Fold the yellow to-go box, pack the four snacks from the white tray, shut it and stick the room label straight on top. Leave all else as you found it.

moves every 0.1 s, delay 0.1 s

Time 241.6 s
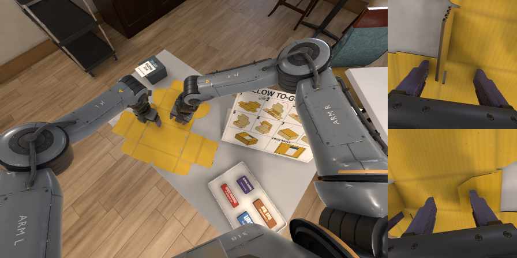C568 R479672331471595511589531467060e562567315 L445676330500600500594500465080e423572267 E480569

R501500497 L500507496
R501481486500500499500 L496494484
R503463471499500497500e503471499 L491482468
R507465458498500494500 L483481456
R513480450496500491500 L480492450
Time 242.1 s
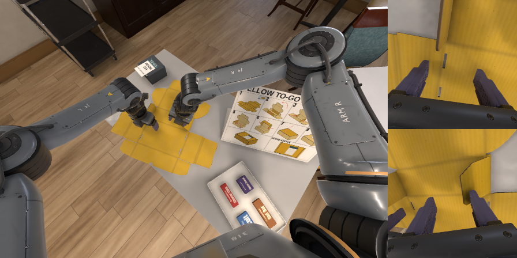C568 R481660320476597509591526466060e563558315 L441670318500600501594500465080e408566261 E480569

R517496443495500489500 L485508456
R519507440495500488500e479498498 L491518471
R516511441e480503498 L496517486
R512511442e482508498 L499511496
R510513440500500500500e478513497 L500508500
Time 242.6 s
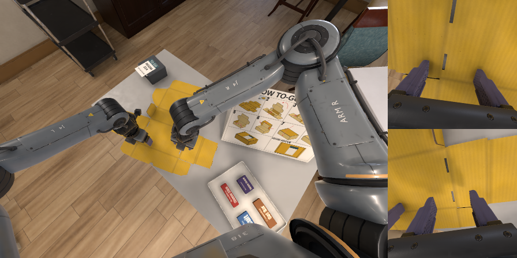C568 R489663288489599504593511465060e554558314 L436676304500600500594500465080e398568254 E480569

R507515444 L500510500
R504524462
R500529482500500500500
R500520494
L500510500
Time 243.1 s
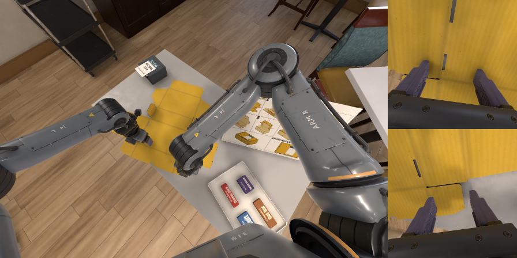C568 R490674271489599504593512465060e545568312 L436676304500600500594500465080e398568254 E480569

R501501500
R501500500
R501500500
R498503501
R495507501
R494505501
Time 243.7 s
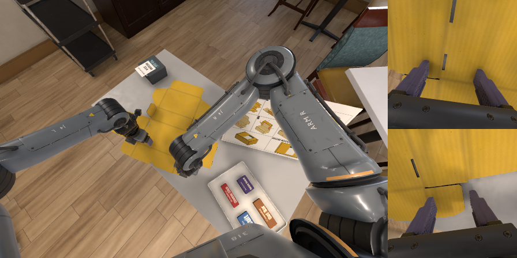C568 R489675271489599504593512465060e544570312 L436676304500600500594500465080e398568254 E480569

R495501501
R494501502
R495500502
R496499501
R496497501
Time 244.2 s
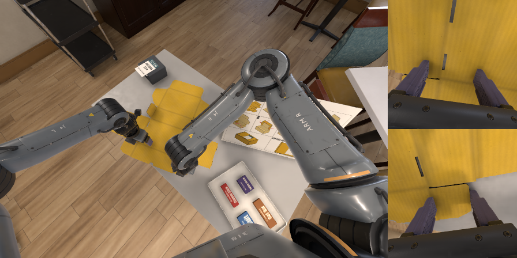C568 R487676272490599504593511465061e542570311 L436676304500600500594500465080e398568254 E480569

R496491502
R495485502
R492480504501500503500e501485501
R488478505501500504500e501481500
R483478507502500504500e501485500
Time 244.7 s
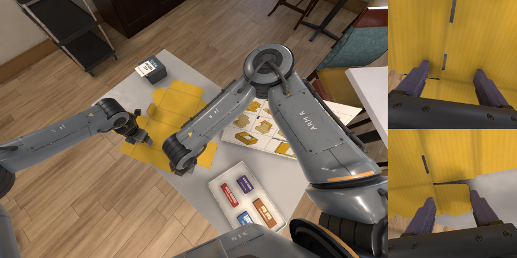C568 R485669272489599504593512465062e542563311 L436676305500600500593500464080e398568254 E480569

R479480508502500505500e499489499 L501510499500499500500
R474486510503500507500e498494499
R471493511503500509500e498498499
R467501512504500510500
R467511512504500509500
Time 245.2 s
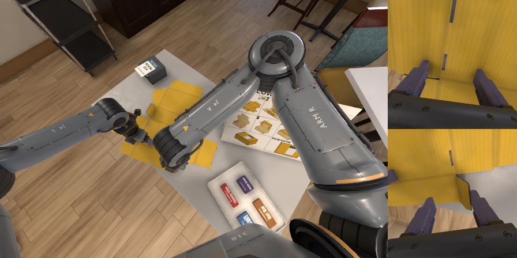C568 R474658276481598507592520466060e540558310 L436676304500600500593500464080e398568254 E480569

R473523510503500508500
R481530507502500506500
R486528504
R489519504501500503500
R494513502
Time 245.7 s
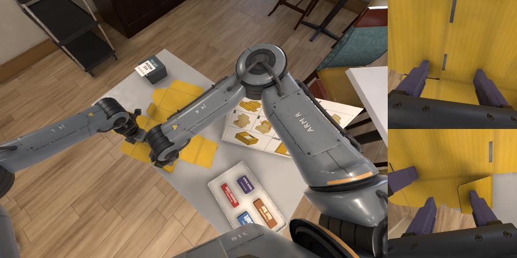C568 R461668281472595510589530466060e536568309 L436676305500600500593500464080e398568254 E480569

R498508501
R500506501
R501505500
R501504500
R502501501 L501507500500499500480
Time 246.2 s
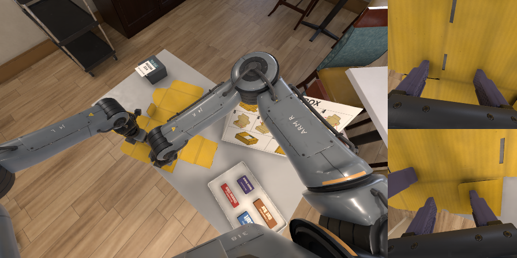C568 R460672282471595510589531466060e535570309 L436676305500600500593500464080e398568254 E480569

R510484508500500499500 L502490506500499498500
R519466517499500497520e520472508 L502471515499499496500
R528464525499500495500e527467508 L497461525498500494500
R535475528498500493500e532475508 L489468525497500493500
R544494525496500490500e532487507 L477488500497500494500
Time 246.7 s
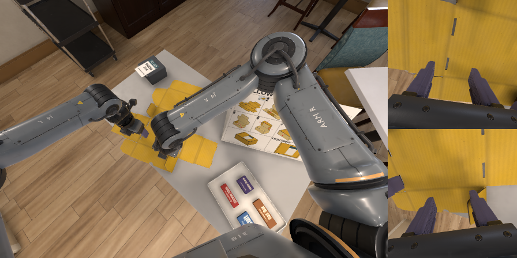C568 R472659291478597509591523466060e547558312 L434663313508600497593491465060e399562254 E480569

R543508519495500488500e520495504 L467502477
R521523497495500487500e488507498 L461513464
R497531477495500488500e462518492 L463516466500500499500
R490533476497500491500 L476523476
R493530486 L492528488e496511496
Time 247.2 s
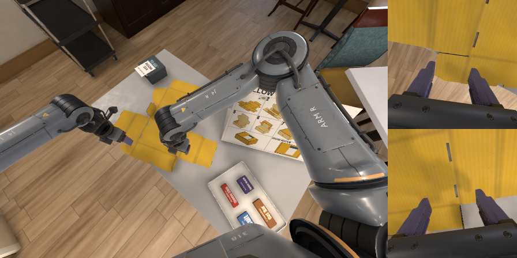C568 R480670289499600500594501465080e541563311 L416669299512599496593488465060e386564241 E480569

R500521496500500498500 L502519498
R501513499
R498508500
R499509499
hold
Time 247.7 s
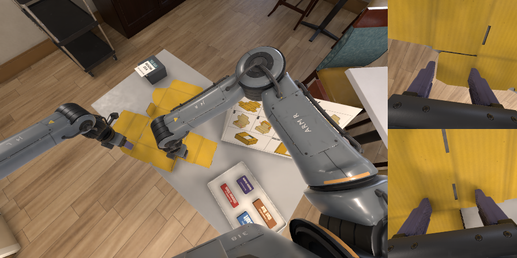C568 R479676288500600500594500465078e538567310 L417674298512599496593488465060e386566241 E480569

hold
L500504500
L501507501
L503505500
L505501498
L506500497
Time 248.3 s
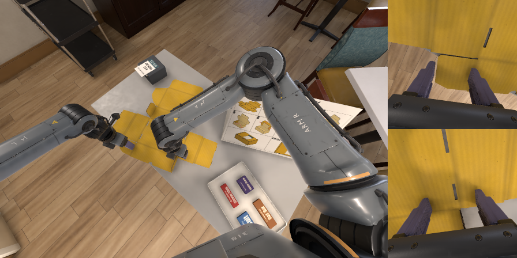C568 R480676288500600500594500465078e538567310 L418676299512599496593488465060e387567242 E480569

L506500497
R499509499 L506499497
L505497497
L506492497
L508487496
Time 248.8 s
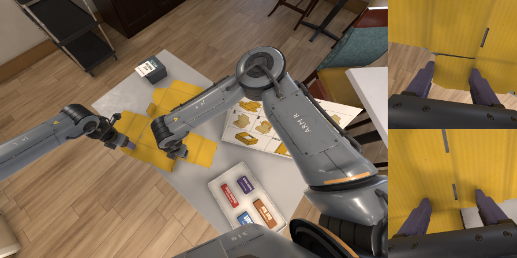C568 R480676288500600500594500465078e538567310 L418674298510599497593489465062e386566242 E480569

L511483495499501498500
L514481493498501496500
L519480492498500495500
L523483490497500494500
L526488489497501493500
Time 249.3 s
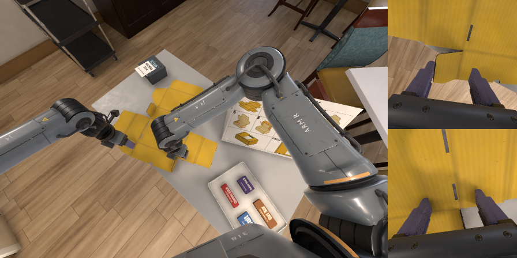C568 R480676288500600500594500465078e538567310 L424664296514599495593485465061e385561240 E480569

L526492490497500493500
L526497489497500493500
L526503489498500493500
L525511489498500494500
L523518490498500495500
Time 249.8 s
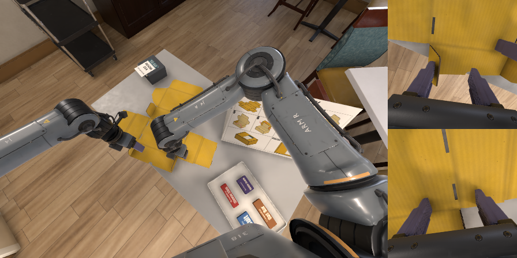C568 R480676288500600500594500465078e538567310 L438662291526596491590473466060e385564240 E480569

L518520492
L511519495
L505514497
L502508498
L501505499
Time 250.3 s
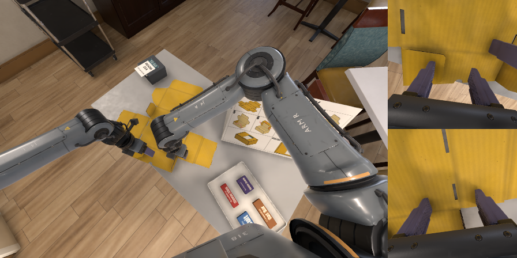C568 R480676288500600500594500465078e538567310 L445671288529595489589469466060e387570242 E480569

L501505498
L501505498
L500501500
L500483511500500500500e504488505
R499506501500500501462 L499464522502500502500e506475508
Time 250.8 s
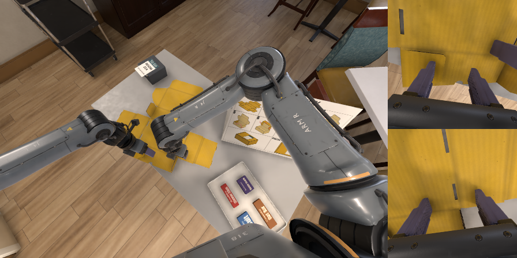C568 R480676288500600500594500465078e538567310 L445671289528595489589470466060e387568243 E480569

R494491512501500503500 L497462516510499506500
R488476527502499506516 L497474500516495509500
R483475537504496509500 L499489492511484507500
R482485543506490509500 L500500492502473503500
R485494536508479506500 L500505494498468500500
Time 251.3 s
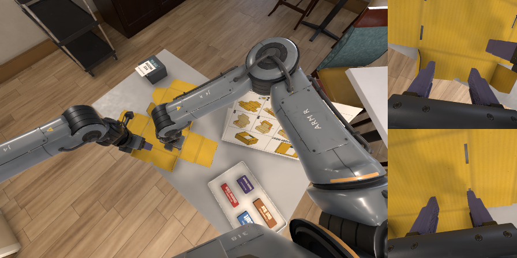C568 R473668303489599505595512472040e544562312 L445658292516598509598485485060e383562238 E480569

R489498524510470502500e497486498 L499506493497466500500
R490501517511466501500e491486496 L498507492496466500500
R490501517511465500500 L499508492496466499500
R490501517511465500500 L500509492496466499500
R489502516510465500500e503501501 L499509492496466500500e500506503
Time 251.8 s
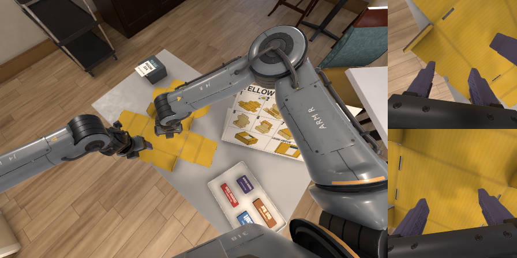C568 R468667313481597514594514530094e541556310 L444661288511599512589485542060e383567237 E480569

R489502516510465500500e506507503 L499508492497466500500e502506504
R490502517511465500500e507507503 L499508493497466500500e502507503
R490502516511465501500e509509504 L499508494496466500500e502508504
R491504514510466501500e508509503 L499510495497469500500e504509504
R492510512508474500500e504514502 L500520497498481500500e504513504
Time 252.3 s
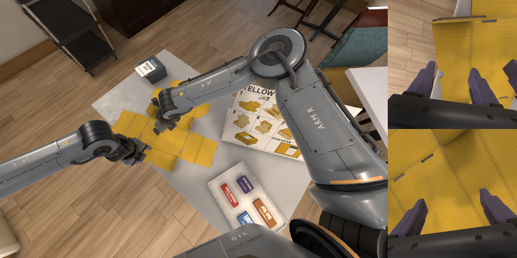C568 R462669322470594517555503584094e544560312 L443665284504599510546489588060e384571239 E480569

R495517507505484500500e502520502 L501529498499493500500e503516503
R498517503503492500500e501517501 L501521498
R500512501e500509501 L501507499
R499509500
R499512500
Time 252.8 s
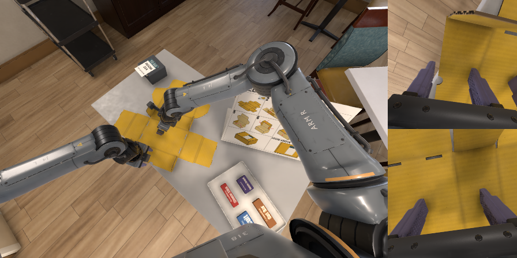C568 R460675325466593515535497594094e544566312 L444674284503600509535490593060e386576240 E480569

hold
R500511500
R500511500
R500511500503501499500 L499500499
hold
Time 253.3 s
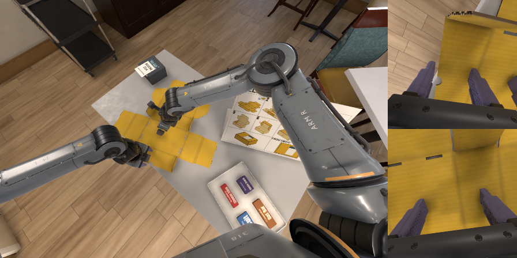C568 R460675325465593513535500594094e545567312 L444674284503600509535490593060e385576240 E480569

hold
hold
hold
L499499498
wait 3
L496505502
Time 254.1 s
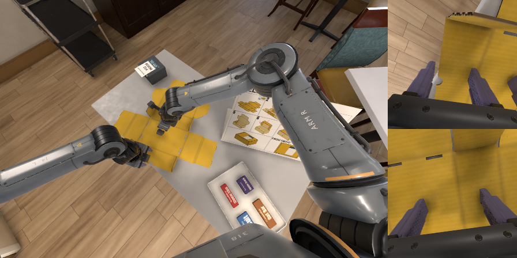C568 R460675325465593513535500594094e545567312 L444674283503600509535490593060e385575240 E480569

L494508505
L496506504
L500502504
L502500504
R499511499 L502499504
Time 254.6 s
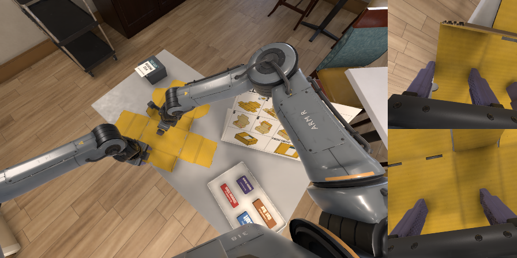C568 R460675325465593513534500594094e545567312 L442677286503600509535491593061e386577241 E480569

L502499505
R499511498 L503498507
L503498509
L504498510502500499507
R500500500500500500500 L500500500500500500500
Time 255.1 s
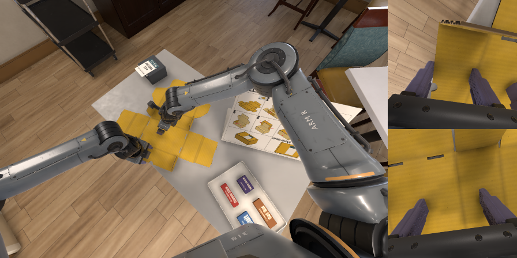C568 R460675325465593513534500594092e546567312 L443676287502600507536493593063e388577243 E480569

hold
hold
hold
hold
R501498504503501500500 L500498499
